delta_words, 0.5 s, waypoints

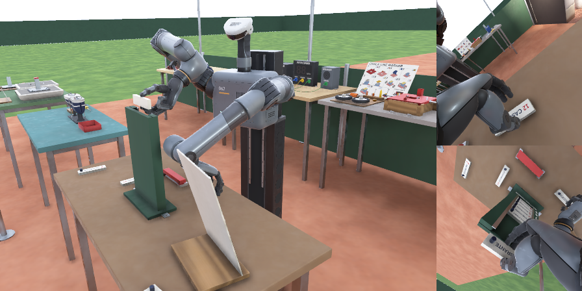R -255 235 1123, -82 0 -57, -1 100 1, 27, tips 16 26 123, 26 70 125, 6 70 124, -14 43 56. L -48 560 1064, 0 100 1, -83 1 -55, 44, tips 16 -16 124, 26 -77 125, 6 -77 125, -13 -40 67. Base. Camera 612, -1 34 94, 100 3 0

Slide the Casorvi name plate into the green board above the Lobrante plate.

R left 2 down 12 near 2 cw 1 tipright 1 close 15t501512497i499494499m500494498r500500500 L left 2 down 27 near 2 cw 1t500499500i500501500m500501500r500500500 B500500500
